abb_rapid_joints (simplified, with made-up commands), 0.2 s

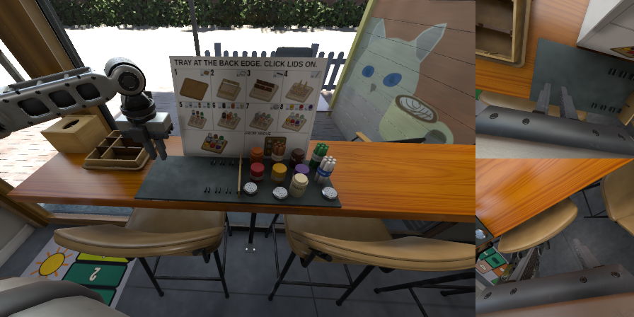R joints 128 70 -117 93 -77 98 20, 421 -416 184, 0 0 -100, 0 -100 0, 70. L joints 80 72 -76 110 88 -95 52, 399 343 86, 0 1 -100, 26 -97 0, 18. Torso joints 480. Base. Head 17 43. Camera 119 24 408, 70 22 -68, 29 -96 0
T_ROB_R: MoveAbsJ [127.9,70.3,-117.5,92.7,-77.5,98.1,20.4], v10, fine, tool0;
T_ROB_R: g_MoveTo 70.2;
T_ROB_L: MoveAbsJ [79.8,72.3,-75.9,110.1,88.2,-95.1,52.2], v10, fine, tool0;
T_ROB_L: g_MoveTo 17.7;
Set_torso [480.0];
Set_base [0.0,0.0,0.0];
Set_head [17.1,43.0];

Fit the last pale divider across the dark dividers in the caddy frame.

T_ROB_L: MoveAbsJ [80.4,64.3,-76.3,110.6,87.7,-96.0,60.6], v300, fine, tool0;
Set_head [17.0,43.0];
